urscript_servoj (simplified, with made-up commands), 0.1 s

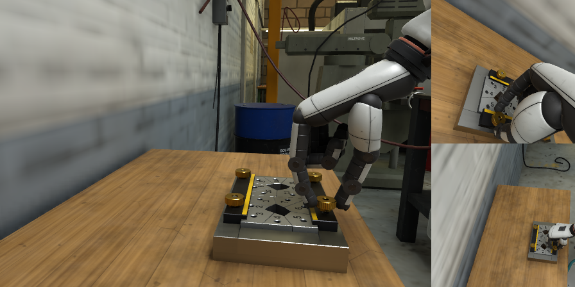R joints -35 -20 140 -58 49 68, 438 151 77, 3 -1 -100, 96 -27 3, 7, tips 13 46 178, 30 86 179, 10 63 98, -14 59 89, -30 58 80. Torso joints 455. Base. Camera 520 618 243, 16 -97 -20, -99 -16 1
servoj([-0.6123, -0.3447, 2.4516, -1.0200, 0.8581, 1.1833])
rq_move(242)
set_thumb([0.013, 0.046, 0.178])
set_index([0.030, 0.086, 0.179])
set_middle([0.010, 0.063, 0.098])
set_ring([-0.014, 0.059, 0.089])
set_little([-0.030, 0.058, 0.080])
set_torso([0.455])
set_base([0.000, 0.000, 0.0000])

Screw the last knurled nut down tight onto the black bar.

rq_move(255)
set_thumb([0.027, 0.060, 0.173])
set_index([0.024, 0.074, 0.175])
set_ring([-0.014, 0.059, 0.088])
set_base([0.000, 0.000, 0.0002])
